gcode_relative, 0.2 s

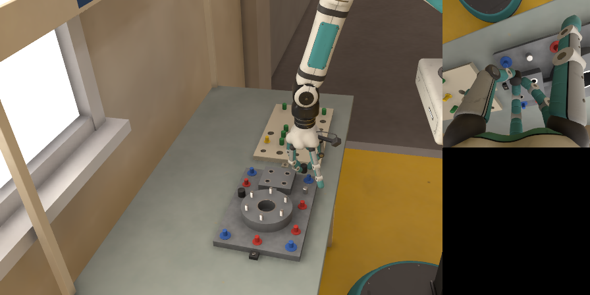R 470 32 93, 0 0 -100, 98 20 0, 17, tips 0 -17 147, 101 -32 139, 9 13 147, -10 13 146, -95 -31 143. Base. Camera 438 1168 942, 20 -80 -56, -98 -19 -8

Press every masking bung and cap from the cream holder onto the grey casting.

G91 G1 X-4.8 Y25.7 Z-6.3 A-0.5 B0.0 C-7.2 S1.9
